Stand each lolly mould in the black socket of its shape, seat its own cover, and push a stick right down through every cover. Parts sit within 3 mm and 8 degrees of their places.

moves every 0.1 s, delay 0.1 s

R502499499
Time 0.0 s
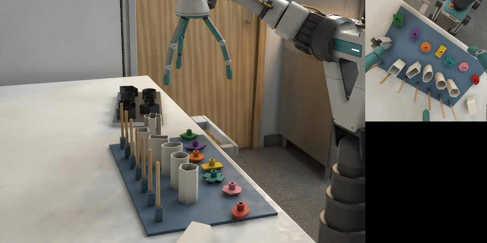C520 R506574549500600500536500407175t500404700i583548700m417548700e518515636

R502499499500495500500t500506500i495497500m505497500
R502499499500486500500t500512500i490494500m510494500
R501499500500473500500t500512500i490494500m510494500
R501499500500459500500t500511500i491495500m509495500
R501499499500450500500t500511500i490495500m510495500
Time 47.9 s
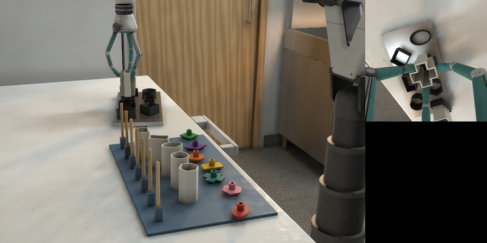C520 R451602657500600500425500566041t500473699i523513699m477513699e536521687

hold
hold
hold
hold
R502503500499500501500
R503507500
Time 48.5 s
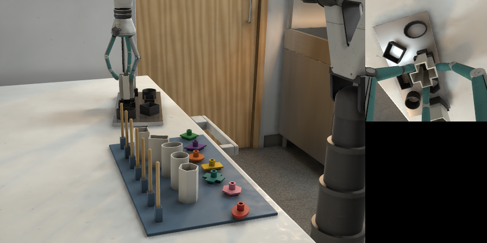C520 R450605660500600501425499566041t500472699i524513700m477513699e536522687

R503511500
R502513499
R502518499500500501500
R502522499
R502522499
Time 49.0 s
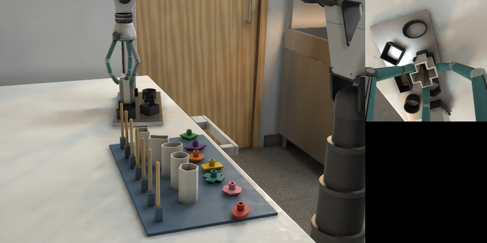C520 R450610660499600500425499566041t500472699i524513700m477513699e536524687

R502518499
R501511499
Ri492495498m507494498
hold
hold
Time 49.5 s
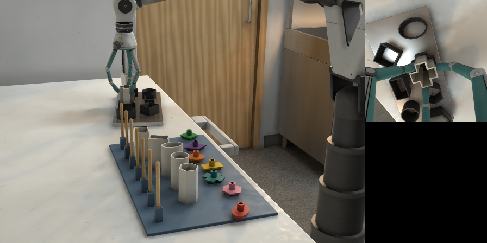C520 R450616660498600500425499566041t500472699i524513700m477513699e536525687

hold
Rt500505499i494497498m505496498
R502499499t500502500i498499500m502499500
Rt500499500i501500500m500501500
Ri501501500m499501500
Rt500498500i502501500m498501500
Rt500497500i502501500m498501500
Rt500495500i505503500m495502500
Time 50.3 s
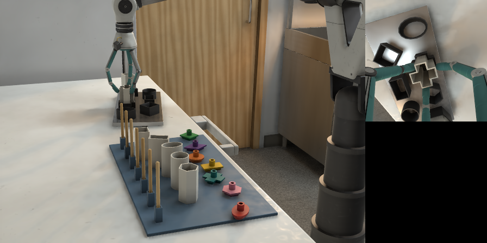C520 R450616660498600500425499566047t500470699i526514700m474514699e536525687

Rm496502500
Rm497502500
hold
R502496500t500500501
R502488500
R502477498
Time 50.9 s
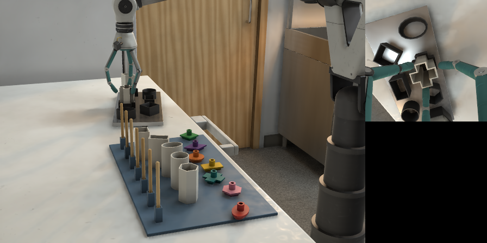C520 R451616660498600500425499566056t500466699i530517700m470517699e536525687

R503467491500501500500
R506461481500502500500t500499500i500501500m499501500
R510464463500505500500
R513471448500508500500
R515480436500511499500
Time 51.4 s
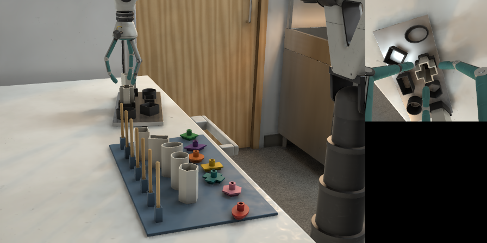C520 R452604653498600500427499568057t500465700i530517700m470518699e536522687

R516487431500513499500e483496485
R517491428500514499500e480496481
R518493428500514499500e479497479
R518494427500514499500e477498476
R518494428500514500500e476498474
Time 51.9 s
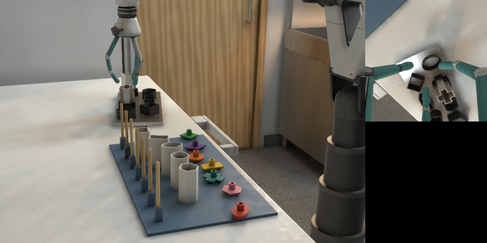C520 R458600626499600500440499580057t500465700i530517700m469518699e528521680

R518495428500514500500
R518495428500515500500
R518495428499515499500
R517495427499515500500
R518496428499514500500
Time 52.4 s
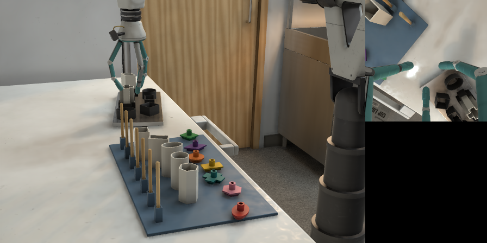C520 R463599601499600501455499589057t500465700i530517700m469518699e520520669

R517496428500514500500
R517500429500514500500
R517505431499514500500e479502454
R516516439499511500500
R513524449499509500500
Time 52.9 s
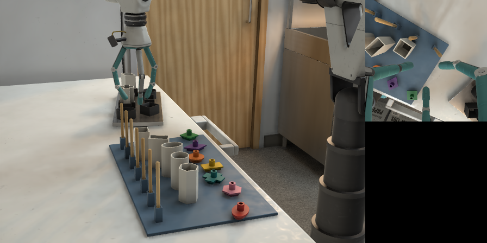C520 R469598573500600501473499596057t500465700i530517700m469518699e510520652

R510528466
R506526480
R503518491
hold
hold
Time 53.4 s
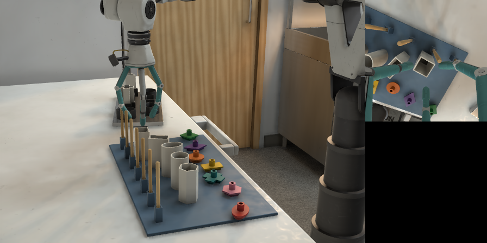C520 R473608559500600500481500598057t500465700i530517700m469518699e506524641

hold
hold
hold
R502508499
R502516499
R502524499
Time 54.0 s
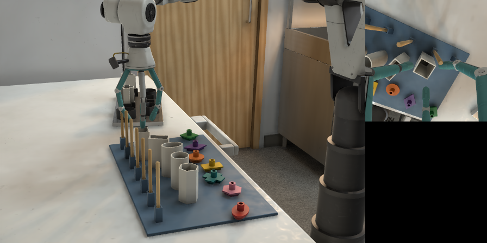C520 R472609559500600500481500598057t500465700i530517700m469518699e506525641

R501524499
R501518499
hold
hold
Rt500503500i498498500m502499500
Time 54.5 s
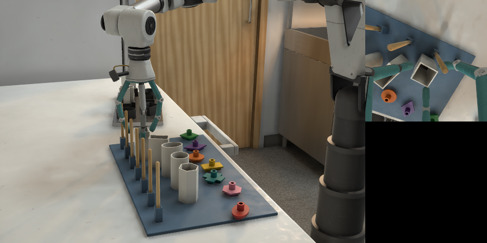C520 R472618559500600500481500598057t500465700i530517700m469518699e506529640

Rt500506500i496497500m504498500
Ri496497500m504498500
Rt500506500i495498500m504498500
Rt500506500i495498500m504498500
Rt500506500i495498500m504498500
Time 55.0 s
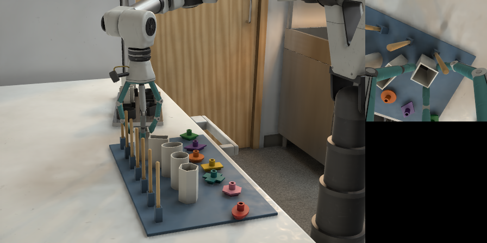C520 R473618559500600500481500598046t500472700i525514700m474515699e506529640

Rt500502499i498499499m502499499
Rt500505498i493495498m507496498
R502497500t500507498i490494497m509494498
R502488500
R502476502
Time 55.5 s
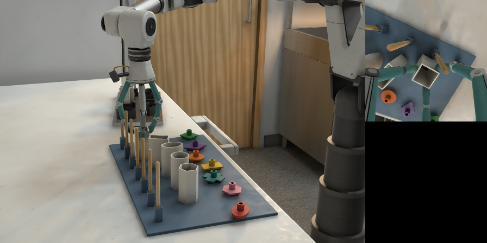C520 R473618559500600500481500598041t500475699i523513699m475514699e506528640

R501464513500498500500m509496498
R501457527501495500500
R500461544501491500500
R501468558500487500500
R501479568500485499500e526490557
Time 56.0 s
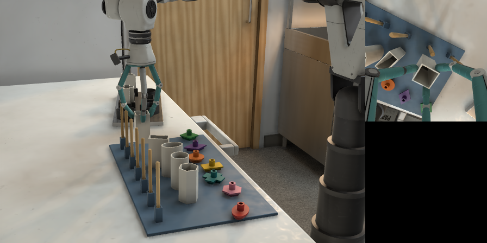C520 R472605568499600500475500597041t500475699i523514699m475514699e510523651

R500486573500483499500e530492558
R500491575501483500500
R501493575501483500500
R501494575501483500500
R501494576500483500500
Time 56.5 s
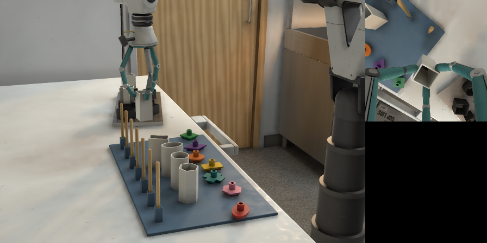C520 R472600597499600500454500589041t500475699i523514699m475514699e523520673

R501494576500483500500
R501494576501483500500
R501495576501483499500
R500497575501483499500
R500503572501485500500
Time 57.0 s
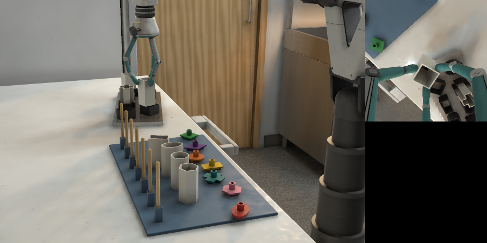C520 R472598627500600500435500576041t500475699i523514699m475514699e538521689

R501508566501488500500
R501514550501492500500
R501517533501495500500i490496497m510496497
R501514516
hold
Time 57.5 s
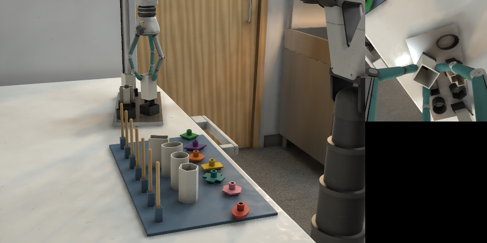C520 R472602648500600500425500566041t500475699i523514699m476515699e547522695

hold
hold
hold
R503503499500499501500
R504507497500499502500
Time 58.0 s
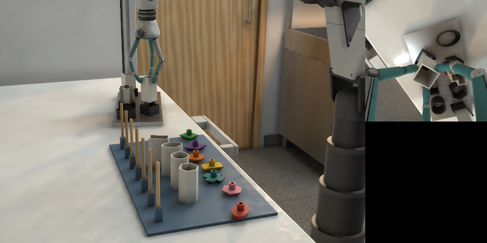C520 R471605650500600501425500566041t500476699i523514699m476515699e547522695

R504511497
R503513498
R502518499
R502522499e496500499
R502523499
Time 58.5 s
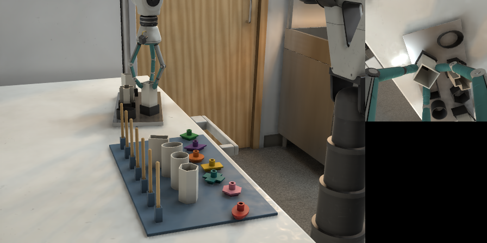C520 R472611649499600501424498565041t500476699i523514699m476515699e548523695

R501518499
R501511499
hold
R502501499
hold
